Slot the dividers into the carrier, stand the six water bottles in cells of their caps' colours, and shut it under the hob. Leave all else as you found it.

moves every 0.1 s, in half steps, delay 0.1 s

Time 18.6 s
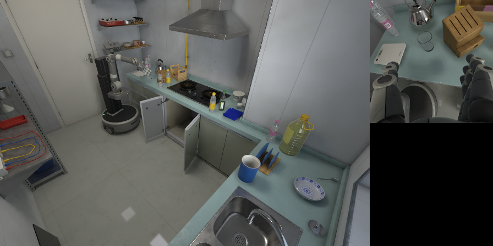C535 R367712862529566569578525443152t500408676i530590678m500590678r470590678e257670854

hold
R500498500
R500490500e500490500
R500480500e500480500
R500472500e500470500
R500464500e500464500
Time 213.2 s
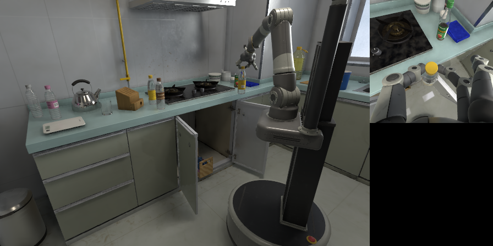C523 R619561678496570571599496509023t500476675i530599675m500522677r470608671e621483535

R488512459
R492508470494498500500
R493504480
R497502488
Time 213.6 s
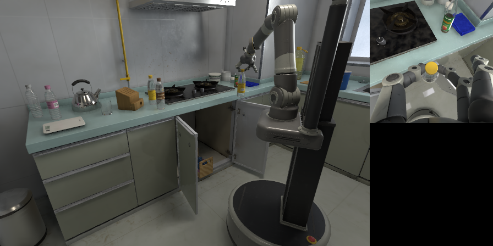C523 R615565668495573568599496512023t500476675i530599675m500522677r470608671e621481528

R498500494498500500500
R500498496
hold
hold
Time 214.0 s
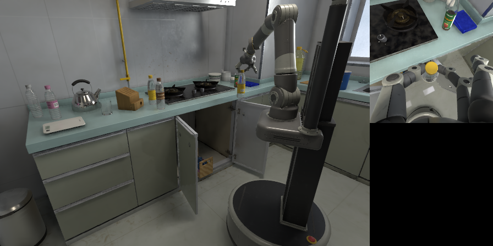C523 R615566667494574567599496513023t500476675i530599675m500522677r470608671e621481527

hold
hold
R500500500
R500508500e502512500
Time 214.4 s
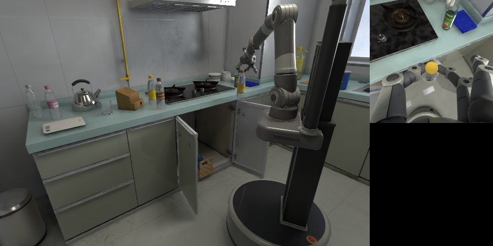C523 R615566667495574567599496513023t500476675i530599675m500522677r470608671e621481527

R500520498e502526498
R500532498e500536496
R500542498e500540500
R500548498e500540502
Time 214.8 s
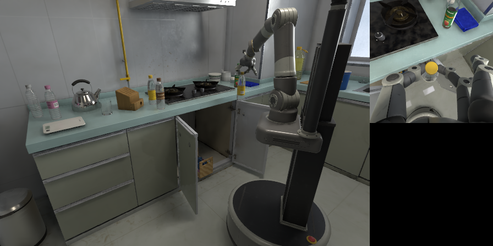C523 R615571667495574567599496513023t500476675i530599675m500522677r470608671e622486527

R500542498e500538500
R498536498e500538498
R498534498e500540498
R500536500e500540498
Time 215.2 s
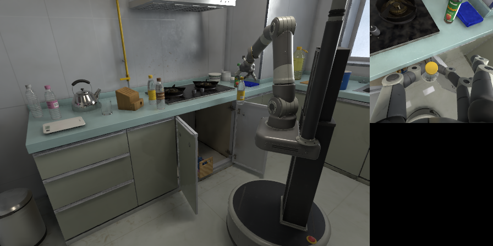C523 R615582667495574567599496513023t500476675i530599675m500522677r470608671e622497528

R502536500e500540498
R500536498e500540498
R500536498e500540498
R500536498e502540498
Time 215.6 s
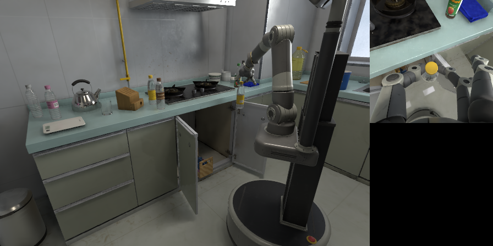C523 R615591667495574567599496513023t500476675i530599675m500522677r470608671e621506528

R500536498e502540498
R500536498e500540498
R500536498e500540498
R500534500e500540498
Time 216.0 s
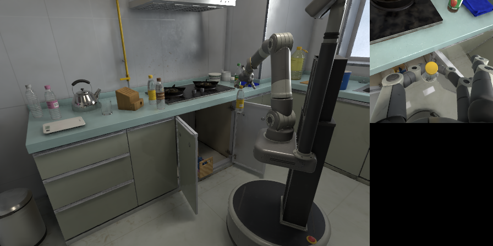C523 R615600667494574567599496513023t500476675i530599675m500522677r470608671e622516528

R500524500e500538494
R500512498e500524496
hold
hold
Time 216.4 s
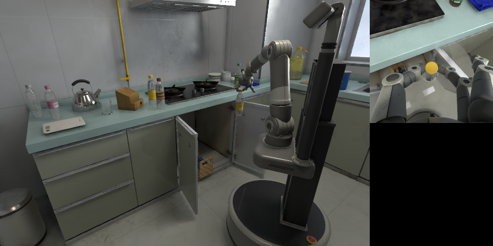C523 R615605667495574567599496513023t500476675i530599675m500522677r470608671e622521527

hold
hold
hold
R498504498
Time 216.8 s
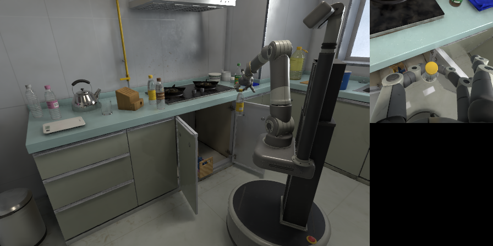C523 R615605667495574567599496513023t500476675i530599675m500522677r470608671e622521527

R494510500498500500500
R488518499498498500500
R484526499498498500500
R478540497496498500500
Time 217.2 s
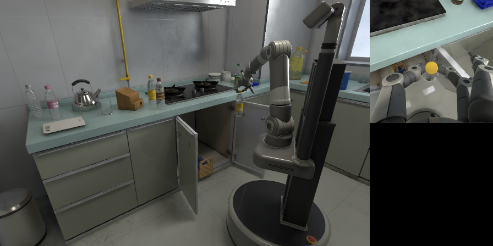C523 R613608667494575566599496513023t500476675i530599675m500522677r470608671e621521529

R470554498494496500500
R462566498494494500500
R456576494496494500500
R450584491498494500500
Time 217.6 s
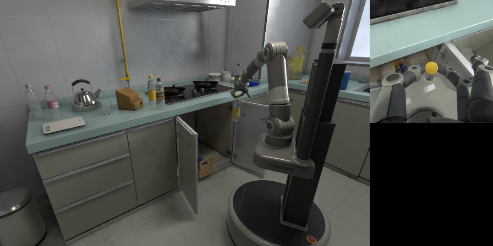C523 R607620667492577563599496517023t500476675i530599675m500522677r470608671e619523535

R443590489498492500500
R441596485500492500500
R439596483504492500500
R433596480506490502500
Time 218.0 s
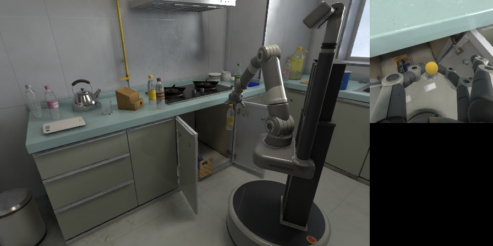C523 R593644664489578562597496523023t500476675i530599675m500522677r470608671e612529546

R431594480508490502500
R431590484510490505500
R425586488512488505500e475546561
R424584492512488505500e465554560
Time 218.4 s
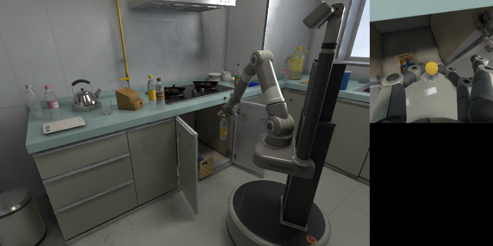C523 R577665661482574565595496530023t500476675i530599675m500522677r470608671e607538559

R416580497510488505500
R415572507508488504500
R409564515508486504500
R407556523508488504500
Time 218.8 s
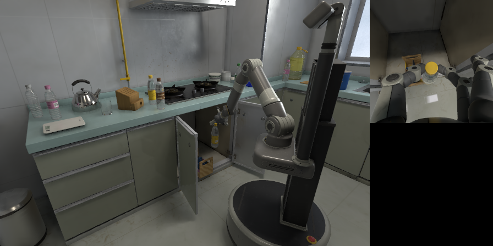C523 R561681661475569568593497538023t500476675i530599675m500522677r470608671e600548569

R404548529506488502500
R404538535504488502500
R406532539504488502500
R410526539504490502500
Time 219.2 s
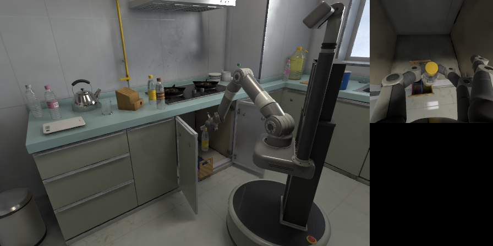C523 R537695668466565568588497547023t500476675i530599675m500522677r470608671e588567579

R418520536502490502500
R432514534502492500500
R446512531502494500500
R457508524
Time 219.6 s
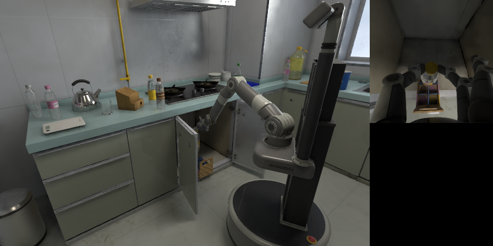C523 R519700676462565566585497553023t500476675i530599675m500522677r470608671e581579581

R471502516
R479500511500498500500
R490500507
R496500504
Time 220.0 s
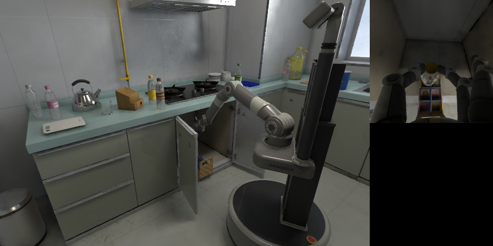C523 R513702679461565566584497554023t500476675i530599675m500522677r470608671e578582581

R498496502502498502500
R502496500
hold
hold
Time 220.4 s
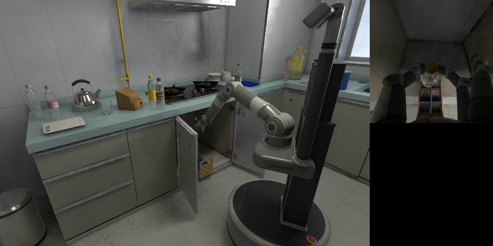C523 R513703679460564565584497555023t500476675i530599675m500522677r470608671e579583582

hold
R498498498
R496500496
R494502494
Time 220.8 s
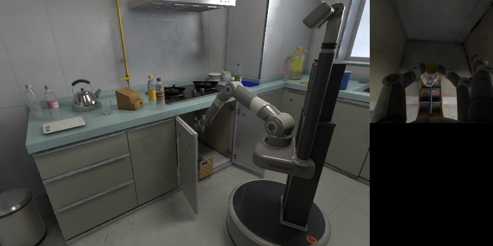C523 R512703679460564565584497555023t500476675i530599675m500522677r470608671e579584582

R494504496
R492508494
R490512491
R490518493
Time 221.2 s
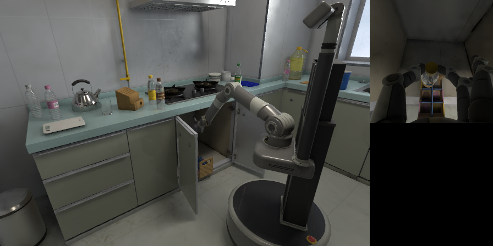C523 R511704678460564565584497555023t500476675i530599675m500522677r470608671e578585582

R492520498
R494522498
R494522496e482522497
R494522498e484522497
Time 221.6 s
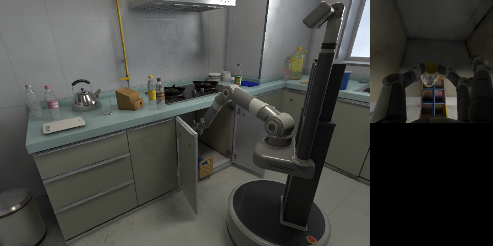C523 R509710677460564565584497555023t500476675i530599675m500522677r470608671e576589582

R496520500e494522504
R502522502
R502530500
R502534500
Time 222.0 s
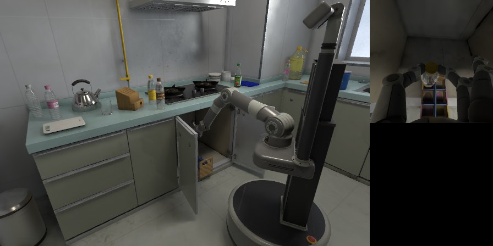C523 R508717677460564565584497555023t500476675i530599675m500522677r470608671e574596583

R502530500
R504530502
R506534502
R504538500
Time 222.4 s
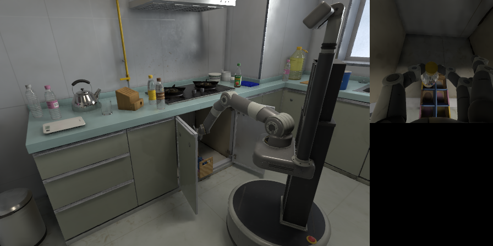C523 R509723678460564565584497555023t500476675i530599675m500522677r470608671e574601584

R502540498
R500552496
R500564496
R500564496
